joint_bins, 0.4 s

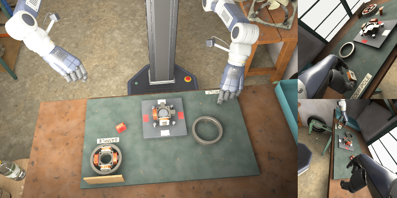R joints 95 62 -91 95 95 -74 -65, 380 -350 958, 0 0 -100, 50 87 0, 27, tips 15 18 124, 14 76 125, 6 44 74, -10 40 66, -22 40 59. L joints 4 -1 1 102 16 -68 -27, 444 176 859, 0 0 -100, -93 35 0, 29, tips 15 -17 125, 15 -77 125, 6 -44 74, -10 -40 66, -22 -39 60. Torso joints 669. Camera 923 -97 1644, -53 0 -85, 7 100 -4

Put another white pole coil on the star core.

128 128 128 128 128 128 128 71 128 128 128 128 128 128 128 128 128 128 128 128 128 128 128 128 126 128 120 129 138 125 7 128 121 128 128 135 128 128 128 128 128 128 128 128 128 128 128
